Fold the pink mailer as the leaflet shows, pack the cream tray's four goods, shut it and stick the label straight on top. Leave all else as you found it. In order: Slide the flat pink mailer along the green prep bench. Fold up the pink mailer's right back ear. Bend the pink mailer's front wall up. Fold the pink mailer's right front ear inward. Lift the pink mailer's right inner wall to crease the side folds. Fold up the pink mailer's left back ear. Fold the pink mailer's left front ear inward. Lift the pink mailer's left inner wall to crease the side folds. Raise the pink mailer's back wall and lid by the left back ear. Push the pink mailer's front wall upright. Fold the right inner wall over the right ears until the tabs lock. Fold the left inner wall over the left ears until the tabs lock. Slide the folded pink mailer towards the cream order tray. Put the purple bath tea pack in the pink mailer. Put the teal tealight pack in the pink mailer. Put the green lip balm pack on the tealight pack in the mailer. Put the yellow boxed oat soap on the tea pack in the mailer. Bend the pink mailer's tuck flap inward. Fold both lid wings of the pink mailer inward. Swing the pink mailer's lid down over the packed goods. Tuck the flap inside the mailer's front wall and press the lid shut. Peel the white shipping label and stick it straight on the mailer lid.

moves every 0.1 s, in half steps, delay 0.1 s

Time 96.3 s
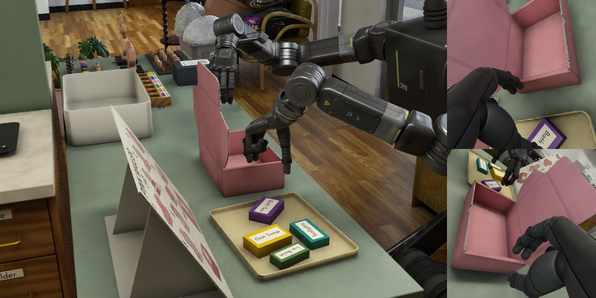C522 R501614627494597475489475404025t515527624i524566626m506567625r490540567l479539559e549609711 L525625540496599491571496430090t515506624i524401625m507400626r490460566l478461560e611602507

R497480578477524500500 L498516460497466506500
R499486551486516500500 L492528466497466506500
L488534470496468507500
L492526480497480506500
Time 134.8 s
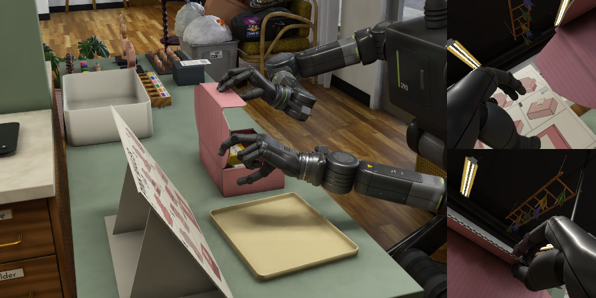C522 R500598589406519471482402495001t515539623i524554626m506555625r490542556l478541551e544612684 L505620526411545508545589496064t515493625i524413626m506414625r490460566l478461560e634632508

R499532501t500498500i499501500m500501500
R494536500t500497500i499500499m500500499
R492534500t500497500i499500499m500500499
R496518501503500494500t500490500i499506498m500504498r500499502l500499503
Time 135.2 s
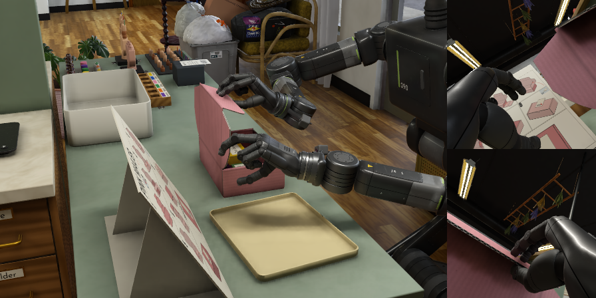C522 R500603589406517471484401496011t515536624i525562627m506563627r490541557l478541551e545615683 L505620526411545508545589496064t515493625i524413626m506414625r490460566l478461560e634632508

R503490503504500487500t500482500i500514498m500509497r500501505
R522470517506500480500t500478500i499517496m500514496r500500505l501497504e493476515
R549460539509502475500t500481500i499521496m500520497l501499504e493470530
R547468566509498477500t500486501i499516499m500520498r500500502l500499504e498476561
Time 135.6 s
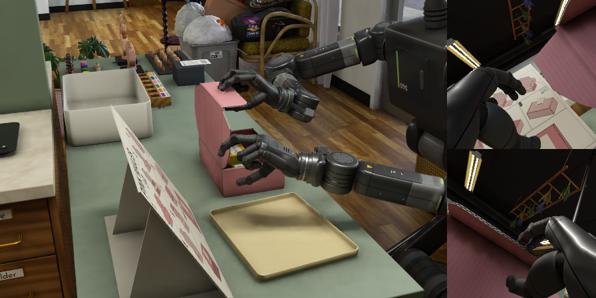C522 R503601590408527472475404493046t515517624i524578624m506577624r490541561l479539555e544614685 L505620526411546508545589496064t515493625i524413626m506414625r490460566l478461560e634632508

R519488588506490486500t500493501i500507502m500513500r500500502e508482601
R484510602503484492500i500499502m500501501r500500502l500500502e525484632
R463520608503482494500m500495502r500500502l501500502e540482642
R453526604501482496500r500500502e552482634
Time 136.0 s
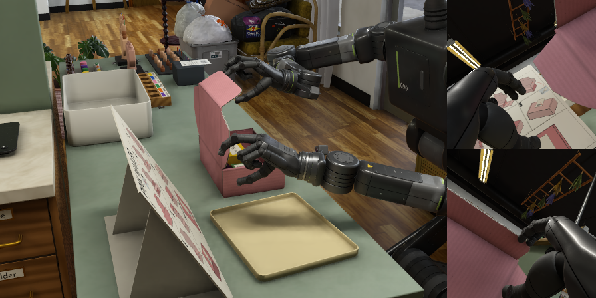C522 R504601611414537465466407485067t515507625i523587625m506590624r490541564l479539559e549609712 L505620526411545508545589496064t515493625i524413626m506414625r490460566l478461560e634632508

R448532590501482496500m500497501e554482610
R444532571501482496500
R441534554503482494500
R437534539503482494500
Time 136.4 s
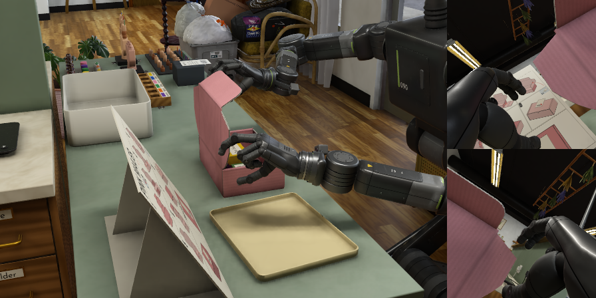C522 R494607625420540456465408480065t515507625i523587625m506587625r490541565l479539560e557606728 L505620526411545508545589496064t515493625i524413626m506414625r490460566l478461560e635632508

R432538533503484494500
R427542529503484494500
R425542520501482496500e496520490
R439534512503486497500
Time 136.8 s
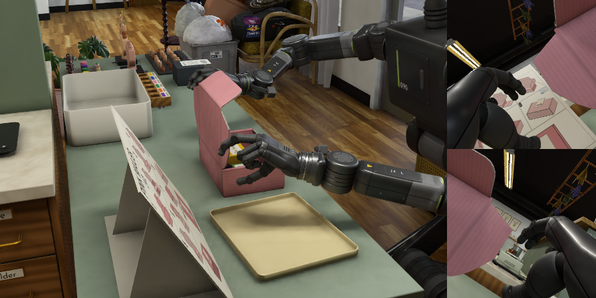C522 R477617632428544446465410473065t515507625i523587625m506587625r490541565l479539560e560608731 L505620526411545508545589496064t515493625i524413626m506414625r490460566l478461560e634632508

R469520508
R494500503500498500500
hold
hold
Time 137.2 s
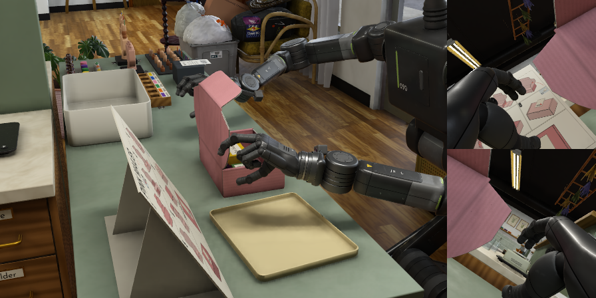C522 R473620633431545444465411471065t515507625i523587625m506587625r490541565l479539560e560610730 L505620526411545508545589496064t515493625i524413626m506414625r490460566l478461560e635632508

hold
hold
R503498497
hold
hold
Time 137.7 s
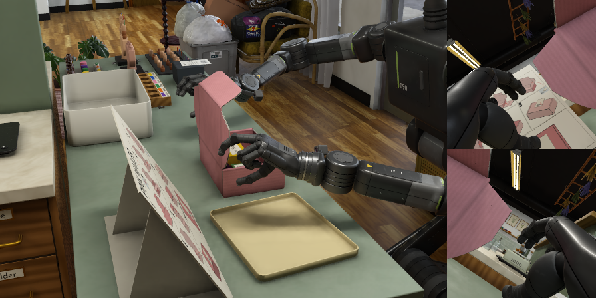C522 R473620632431545444465411471065t515507625i523587625m506587625r490541565l479539560e559610730 L505620526411545508545589496064t515493625i524413626m506414625r490460566l478461560e634632508

hold
R507496479 L497498523
R513496459 L494498542
R520498458 L495498549
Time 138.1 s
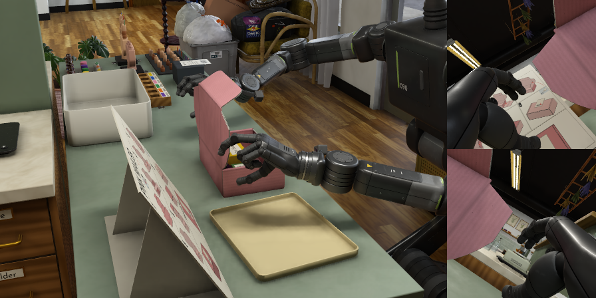C522 R474620629431545444465411471065t515507625i523587625m506587625r490541565l479539560e558610728 L505620529411545508545589496064t515493625i524413626m506414625r490460566l478461560e633632508

R527498474 L502498540
R538500493 L522498531
R549500505e512490521 L542500523
R558504505500498500500 L552504528500502500500
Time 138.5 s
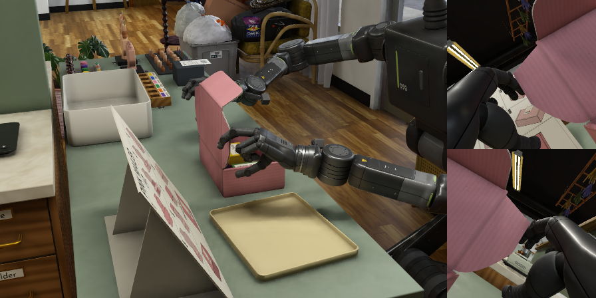C522 R479620625430545444465411472065t515507625i523587625m506587625r490541565l479539560e558610727 L505620536411545508545589496064t515493625i523413626m506414625r490460566l478461560e633633509

R562504498500494500500 L549506536499506501500i501500500
R560508484500490500500i502500501 L540506547499510501500i502500500
R556506471501486501500 L530506557499514499500
R546504467503484500500i503499501 L519504554499516499500i503500500e503492494
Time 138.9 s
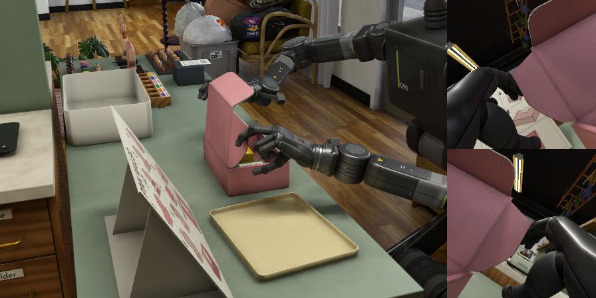C522 R492621624433545441466411471065t515507625i522587625m506587625r490541565l479539560e561611732 L516621544411545511544589495064t515493625i522413625m506414625r490460566l478461560e641635508

R537500467503484500500i503499500 L513502548499516499500i503500500
R532500467500488500500i502499500 L508502545499512499500
R523502469e489502486 L504500538
R496496496500500500500 L494494500499500501500
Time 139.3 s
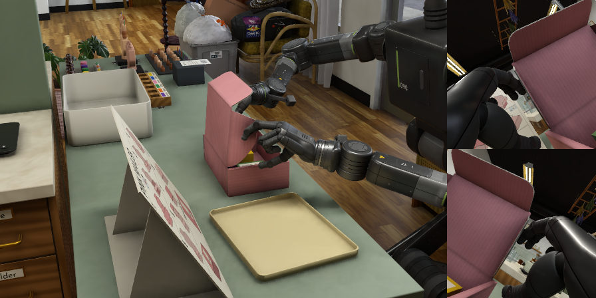C522 R498622618438545436468411468064t515507625i524586626m506587625r490541565l479539560e561611731 L518622552413546519545589491064t515493625i524414625m506414625r490460566l478461560e640634508

R466486528504504499500 L488484459499496499500
R454476553511508489500 L491474433497492486500
R455466557520510478500 L497466431496492470500
R464458538524510473500i499500499 L496460450495490463500i499500500e487358446
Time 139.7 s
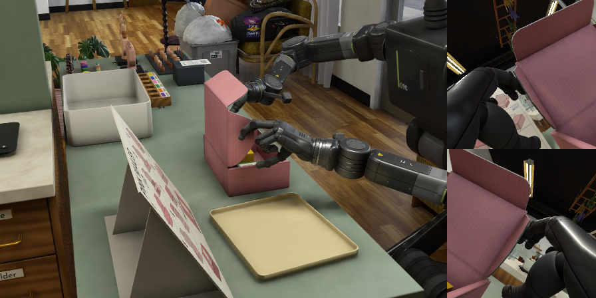C522 R493620622438549439465413466065t515507625i525586626m506587625r490541565l479539560e561608732 L516620547414549517548587491064t515493625i525414625m506414625r490460566l478461560e639628504

R467458512526508472500 L490460476495490463500i498500500e471386473
R468458492524508471500 L477460500495490460500e451408492
R466452483526510469500i499501500 L465452504495490460500
R471448470526510469500 L452448508495492460500
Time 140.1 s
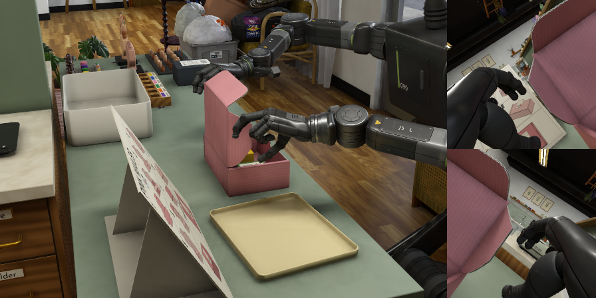C522 R485612626448573455444431453065t515507625i524586625m506587625r490541565l479539560e556579728 L513612540432573508573568493064t515493625i524413625m506414625r490460566l478461560e630599497

R472444457527510471500e489340399 L443442508496492462500
R481454466519508479500e500378414 L459454509496494473500
R493472484e505440456 L484476507
Re502488490
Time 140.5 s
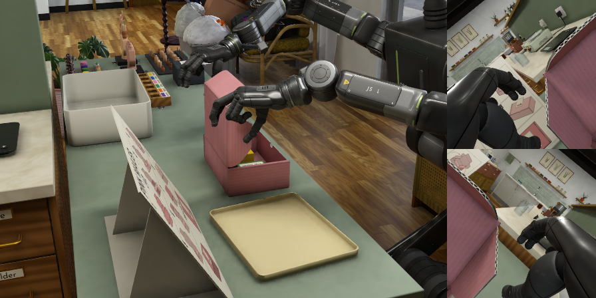C522 R480604619459586469432449447065t515507625i523587625m506587625r490541565l479539560e555557714 L504604541449586503586551495064t515493625i524413625m506414625r490460566l478461560e619587502

hold
L501496501500500500500
hold
hold
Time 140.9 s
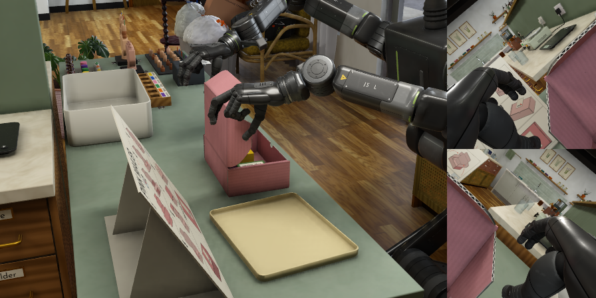C522 R480603620460587470431450448065t515507625i523587625m506587625r490541565l479539560e555555713 L504603541450587502587550495064t515493625i524413625m506414625r490460566l478461560e618587502

hold
hold
R503496503 L504498501
L506498500
hold
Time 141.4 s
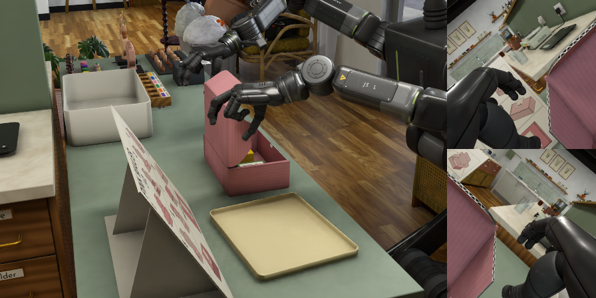C522 R480603620460587470431450448065t515507625i523587625m506587625r490541565l479539560e555555713 L504604541450587502587550495064t515493625i524413625m506414625r490460566l478461560e618587502

hold
hold
R514500486t500502499i500495500m500496500 L503500520t500497500i500504500m500504500
R529504469t500508499i500494500m500495500 L504502541t500496500i500505500m500505500
